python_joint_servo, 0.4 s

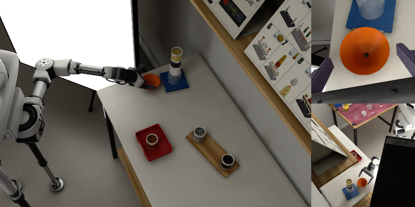R joints -92 84 87 107 -51 -68 125, 743 388 90, 56 39 -73, 57 -82 0, 110. Torso joints 582. Base. Camera 751 -812 1678, 2 55 -83, 100 -2 1
arm.servo_j([-1.608, 1.459, 1.511, 1.874, -0.887, -1.187, 2.182])
arm.gripper.move(0.110)
torso.move(0.582)
base.move(0.000, 0.000, 0.000)

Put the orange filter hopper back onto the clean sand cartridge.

arm.servo_j([-1.539, 1.412, 1.551, 1.735, -0.840, -1.109, 2.218])
